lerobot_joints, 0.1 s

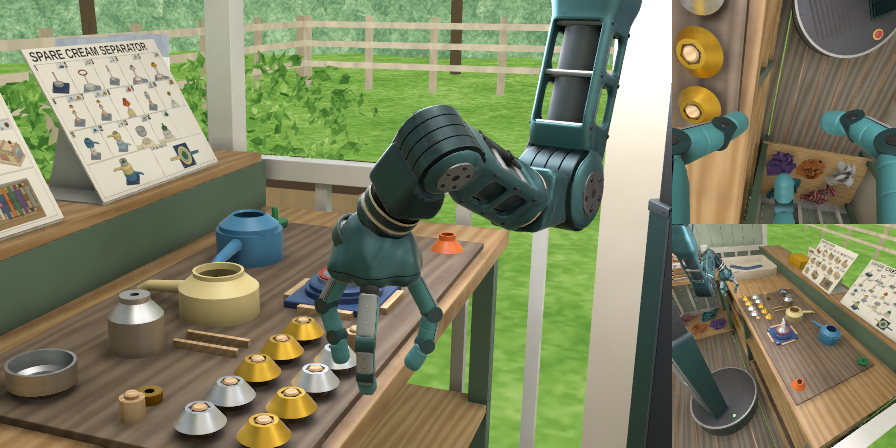R joints -42 10 105 -43 -109 -106, 383 175 123, 0 0 -100, -66 75 0, 70, tips 0 -43 153, 38 22 153, -37 22 153. Torso joints 811. Base. Camera 546 991 491, -14 -96 -26, -99 15 0
{"j1.pos": -41.6, "j2.pos": 9.5, "j3.pos": 105.3, "j4.pos": -42.9, "j5.pos": -108.9, "j6.pos": -106.1, "grip.pos": 47, "thumb_x.pos": 0.0, "thumb_y.pos": -43.1, "thumb_z.pos": 152.7, "index_x.pos": 37.8, "index_y.pos": 21.8, "index_z.pos": 152.6, "middle_x.pos": -37.4, "middle_y.pos": 21.6, "middle_z.pos": 152.9, "t1.pos": 811.3, "forward.pos": 0.0, "left.pos": 0.0, "turn_left.pos": 0.0}

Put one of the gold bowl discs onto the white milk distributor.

{"j1.pos": -38.5, "j2.pos": 7.8, "j3.pos": 106.9, "j4.pos": -42.9, "j5.pos": -109.0, "j6.pos": -105.7, "grip.pos": 48, "thumb_x.pos": 0.0, "thumb_y.pos": -43.1, "thumb_z.pos": 152.7, "index_x.pos": 38.0, "index_y.pos": 21.7, "index_z.pos": 152.2, "middle_x.pos": -37.6, "middle_y.pos": 21.8, "middle_z.pos": 152.9, "t1.pos": 811.2, "forward.pos": 0.0, "left.pos": 0.0, "turn_left.pos": 0.0}
